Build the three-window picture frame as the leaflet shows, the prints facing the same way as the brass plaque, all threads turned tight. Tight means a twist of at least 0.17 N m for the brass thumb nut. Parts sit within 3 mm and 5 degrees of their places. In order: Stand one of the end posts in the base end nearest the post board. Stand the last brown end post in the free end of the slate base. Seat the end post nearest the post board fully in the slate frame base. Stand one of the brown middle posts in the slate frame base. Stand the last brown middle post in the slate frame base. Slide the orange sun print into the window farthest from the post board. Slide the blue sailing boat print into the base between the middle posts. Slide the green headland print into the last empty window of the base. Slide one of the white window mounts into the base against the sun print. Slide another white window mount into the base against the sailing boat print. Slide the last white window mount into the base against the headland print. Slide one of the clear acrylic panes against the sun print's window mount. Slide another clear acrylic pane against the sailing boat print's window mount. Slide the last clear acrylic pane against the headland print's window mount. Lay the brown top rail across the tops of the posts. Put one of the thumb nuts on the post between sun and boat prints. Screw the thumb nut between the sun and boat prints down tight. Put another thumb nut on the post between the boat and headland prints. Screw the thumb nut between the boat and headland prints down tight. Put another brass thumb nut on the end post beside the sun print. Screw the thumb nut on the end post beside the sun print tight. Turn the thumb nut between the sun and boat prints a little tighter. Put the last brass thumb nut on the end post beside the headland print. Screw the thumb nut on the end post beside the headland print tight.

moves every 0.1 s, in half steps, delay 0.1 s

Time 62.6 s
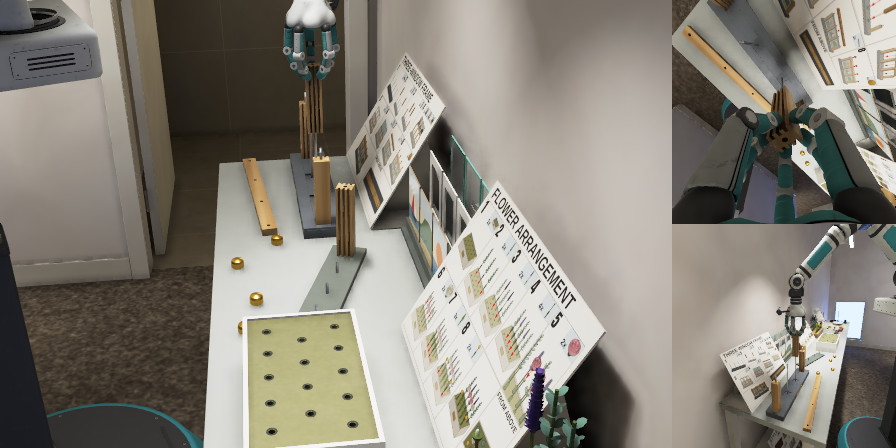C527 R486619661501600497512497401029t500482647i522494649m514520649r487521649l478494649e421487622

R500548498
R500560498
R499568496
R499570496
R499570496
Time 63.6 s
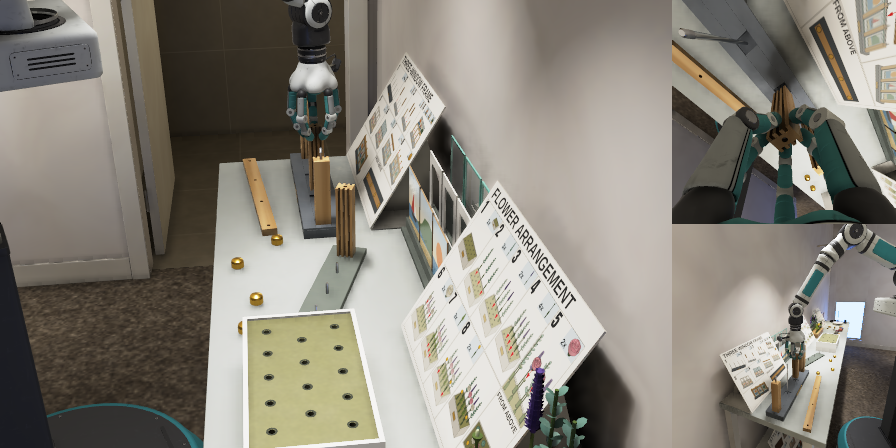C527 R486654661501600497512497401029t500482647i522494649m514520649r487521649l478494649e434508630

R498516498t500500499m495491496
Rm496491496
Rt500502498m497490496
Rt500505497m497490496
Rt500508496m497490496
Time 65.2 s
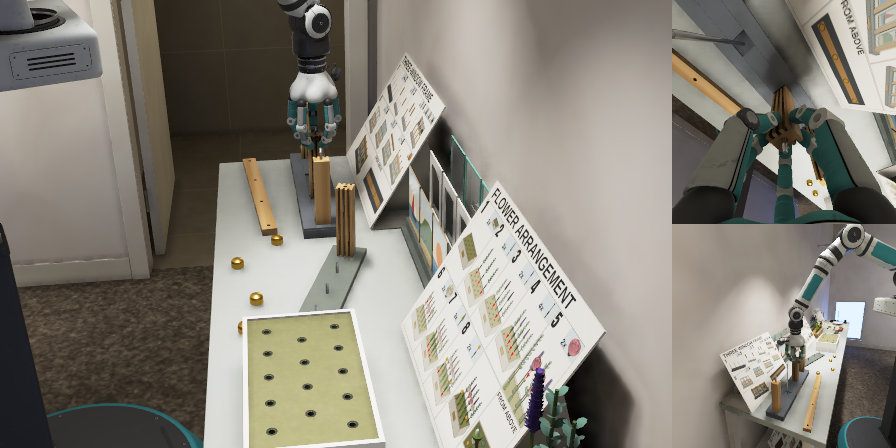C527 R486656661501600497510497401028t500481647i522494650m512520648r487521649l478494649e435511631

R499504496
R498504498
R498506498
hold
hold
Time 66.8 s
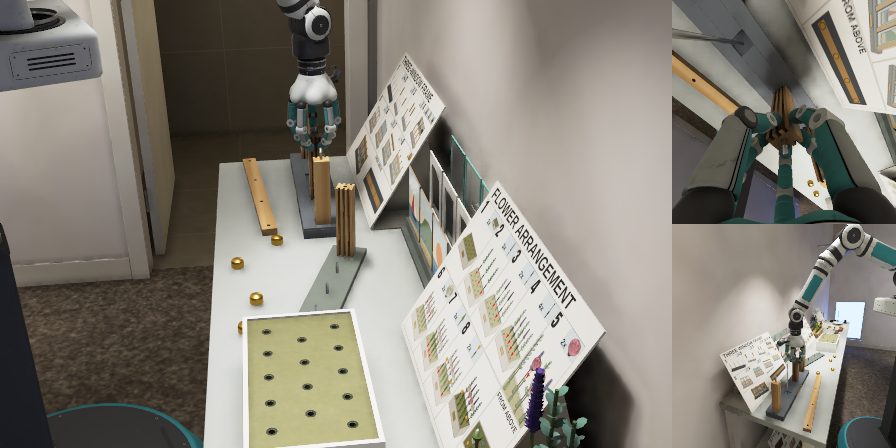C527 R486657661501600497510497401028t500481647i522494650m512520648r488521648l478495649e435511631

R500498498505500495500
R500498498502500498500
R500498498498500502500
R498498498495502503500
R498498498495502505500
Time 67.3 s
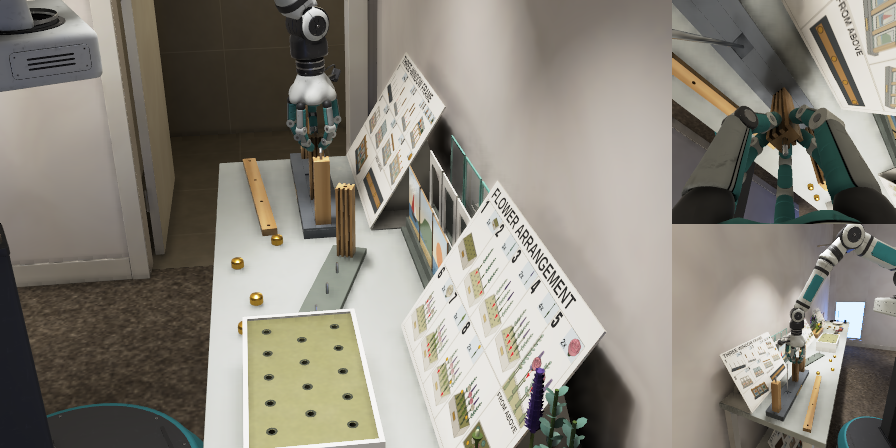C527 R486657661503600498510498401028t500481647i522494650m512520648r488521648l478495649e435511631

R499500496495500505500
R499500496495500505500
R498498498495500503500
hold
hold
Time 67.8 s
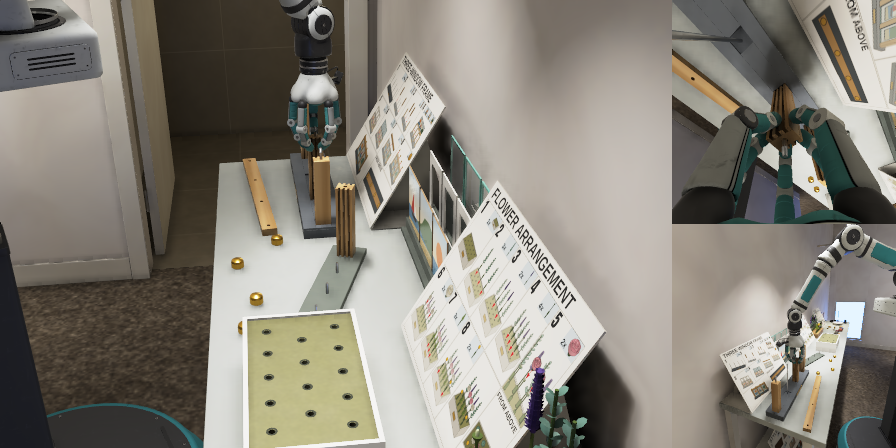C527 R486657661499600493510494401028t500481647i522494650m512520648r487521649l478494649e436512632

R499498496502500498500
R498498498505500495500
R500498498507500495500
R500498498507500495500
R500498498507500495500
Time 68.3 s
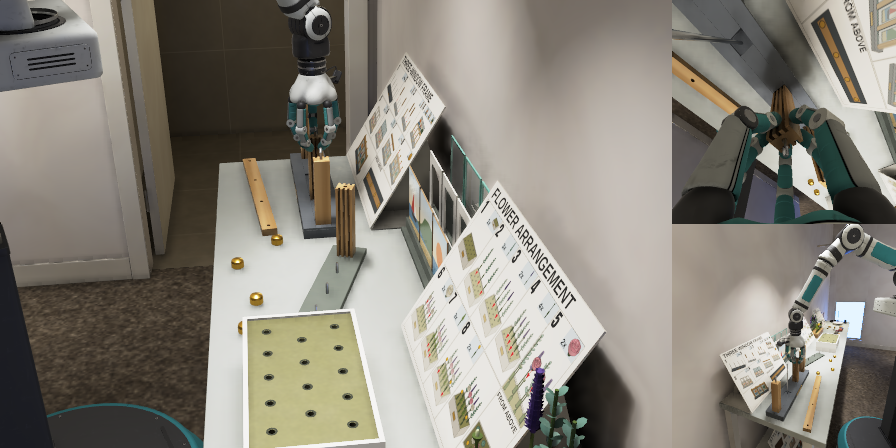C527 R486657661502600497510497401028t500481647i522494650m512520648r487521648l478494649e435511631

hold
R500498498500500500500
R500498498498500502500
R498498498495500503500
R499500496
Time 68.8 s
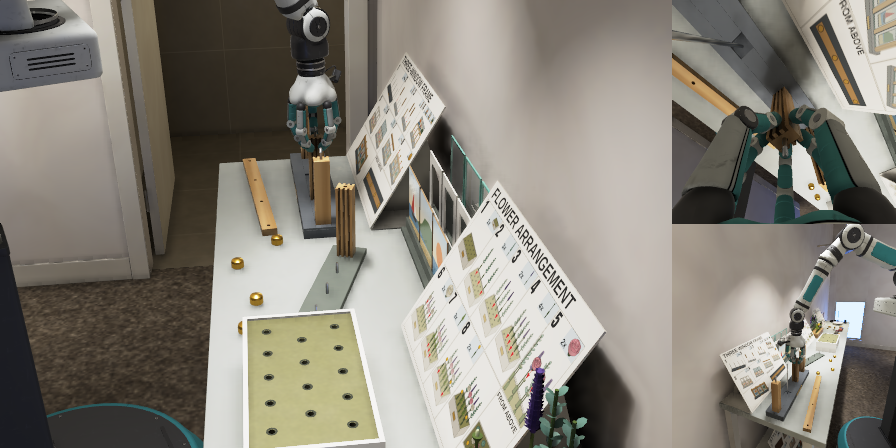C527 R486657661502600498510498400028t500481647i522494650m512520648r488521648l478494649e435511631

R499502496
R498504498
R498504498
R498502498
hold
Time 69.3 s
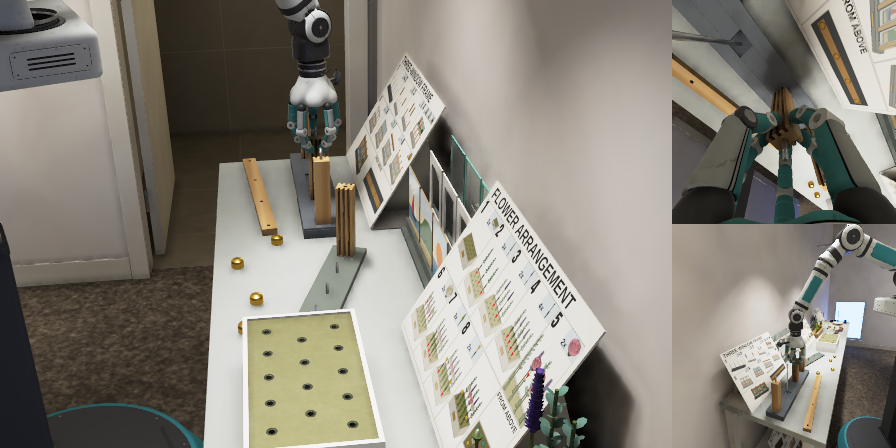C527 R486658661502600497510497401028t500481647i522494650m512520648r488521648l478495649e436512632

hold
R498502498t500501500i496500499m498495498r501497499l504501499
R498502498500502500500t500501500i499500500m500499500r500499500l501500500
Rt500500499i501500500m500501500r500501500l499500500
Rt500500499m501501500r499501500
Rt500499500i501500500
Rt500499500i501499500m501501500r499501500l499499500
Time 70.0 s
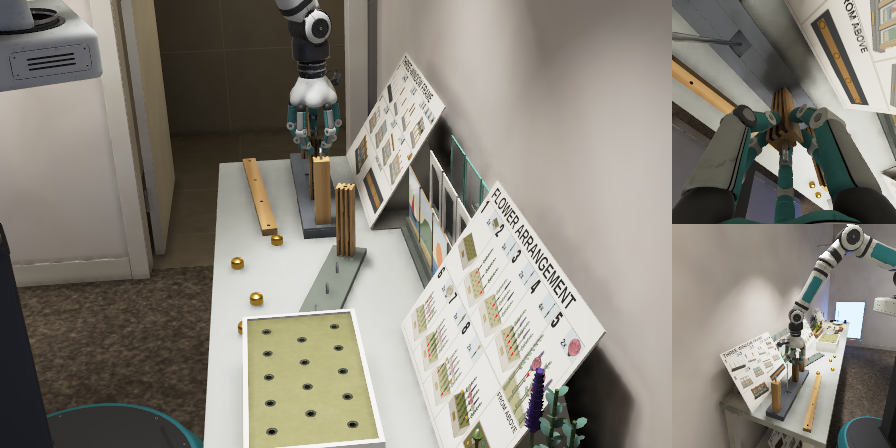C527 R486659661501600497509496400032t500479647i524494650m513522648r487522649l477494650e436512632

Rt500496500i504498500m503503500r497503500l496498500
Rt500492500i506497498m505504499r496504499l493497498
R499498496t500490500i507497498m506505499r494505499l493496498
Rt500493500i505498498m504503499r496503499l495497498
Ri502499499r498500499l498498499
Ri500499499m500500499
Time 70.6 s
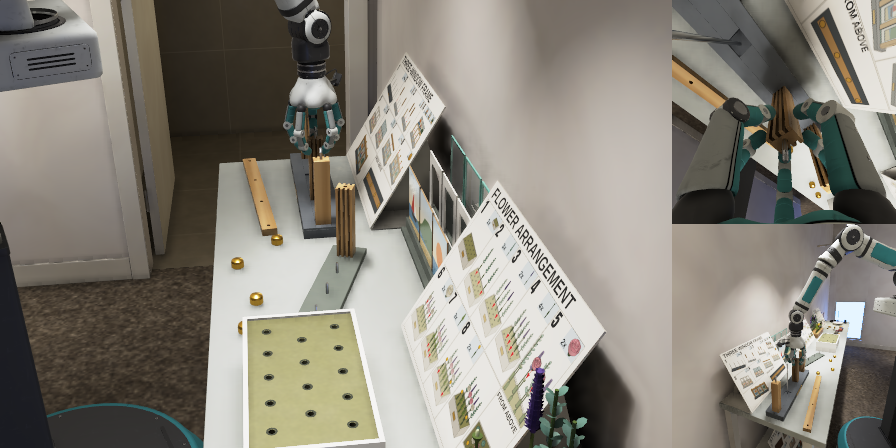C527 R486659661501600497509496400048t500469647i531491648m519526647r482527647l470490647e436512632

hold
Rm500499500
R498492498
R498480498
R498460498
R500438498500502500500
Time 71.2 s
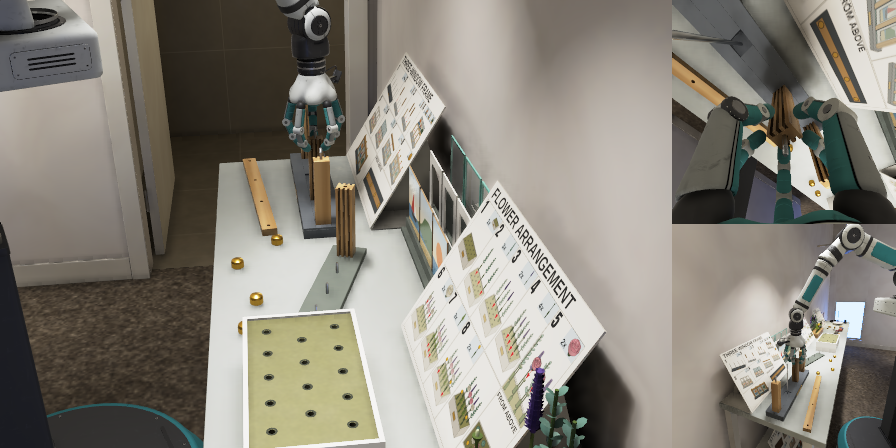C527 R486655661502600497509497400047t500468647i530490647m519526647r481526647l470490647e434509631

R503426482500506500500
R509426457502510500500
R516442430502514502500
R523470411502516502500
R525496399502516500500
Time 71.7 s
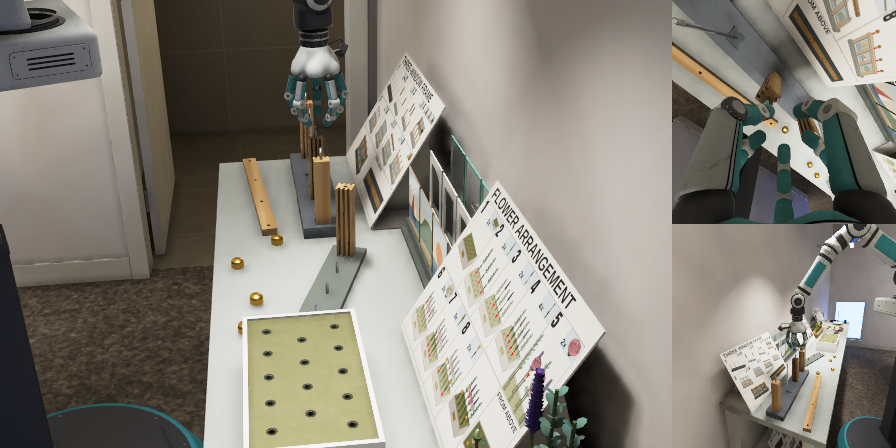C527 R490639648501600498499498400047t500468647i530490647m519525647r481526647l470490647e432497621

R524510397502516500500
R524514399500514500500
R524518399500514500500
R524522399500514500500
R523524400502516500500
